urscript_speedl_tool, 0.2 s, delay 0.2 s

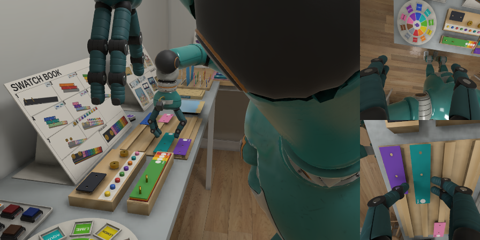R -41 381 869, -1 100 0, -98 -1 22, 45, tips 0 -31 145, 12 30 147, -12 30 146. L -73 85 381, 0 100 0, 10 0 100, 126, tips 0 75 145, 12 -74 147, -12 -74 147. Base. Camera 431, 0 36 93, 100 0 0

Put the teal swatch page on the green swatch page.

speedl(in_tool([0.001, 0.009, 0.021, 0.00, 0.00, 0.00]), a=5) # right
rq_move(165) # right
set_thumb([0.000, 0.000, 0.000]) # right
set_index([0.000, 0.000, 0.000]) # right
set_middle([0.000, 0.000, 0.000]) # right
speedl(in_tool([0.000, 0.000, 0.000, 0.00, 0.00, 0.00]), a=5) # left
rq_move(0) # left
set_thumb([0.000, 0.000, 0.000]) # left
set_index([0.000, 0.000, 0.000]) # left
set_middle([0.000, 0.000, 0.000]) # left
set_base([0.000, 0.000, 0.00])
